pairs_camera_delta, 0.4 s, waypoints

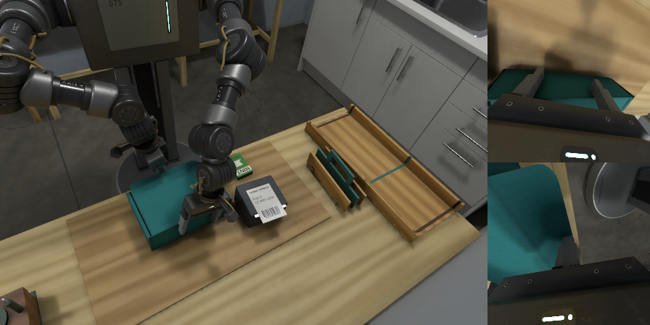R -251 18 982, 8 54 84, -52 -70 49, 0. L -125 169 895, -29 70 65, -80 19 -57, 90. Base. Camera 871, 9 -62 -78

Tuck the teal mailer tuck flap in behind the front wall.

R: position x=+9 y=+11 z=-27 rotation rx=-2.5 ry=+1.3 rz=-1.3 grip=+1 | L: position x=-2 y=+0 z=+1 rotation rx=+0.3 ry=+0.1 rz=+0.1 grip=-1 | base forward=+0 left=+0 turn_left=+0.0
